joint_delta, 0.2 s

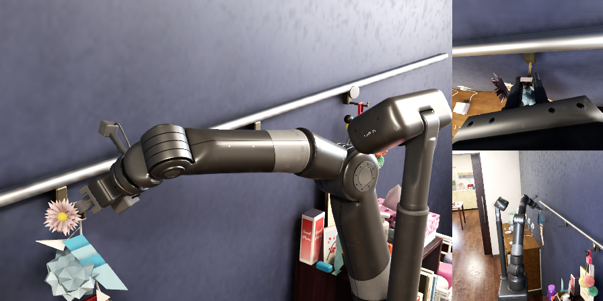R joints -53 12 31 70 -52 71 61, 323 564 461, 73 33 -60, 42 -91 1, 22. Camera -598 1017 908, 72 -62 -32, -65 -76 1

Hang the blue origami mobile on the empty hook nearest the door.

R505500497513500486505498
